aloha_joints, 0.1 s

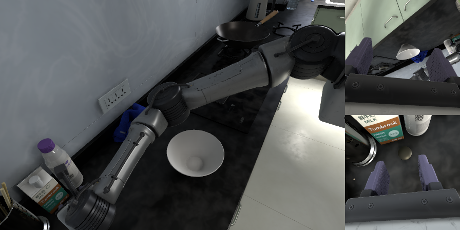R joints 54 53 -58 67 23 -95 -78, 565 -632 99, -4 -75 -66, -100 6 0, 52. L joints 72 22 -62 110 88 -88 121, 451 -16 267, -6 -45 -89, 63 -71 32, 94. Torso joints 327. Base. Camera 605 -261 630, -59 -42 -69, -53 84 -5
[1.258, 0.392, -1.085, 1.915, 1.531, -1.544, 2.109, 1.00, 0.949, 0.933, -1.011, 1.163, 0.398, -1.654, -1.358, 0.55, 0.327, 0.000, 0.000, 0.000]

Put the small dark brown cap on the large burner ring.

[1.259, 0.391, -1.084, 1.912, 1.530, -1.544, 2.107, 1.00, 0.952, 0.931, -1.011, 1.159, 0.397, -1.652, -1.360, 0.55, 0.327, -0.001, 0.000, 0.000]
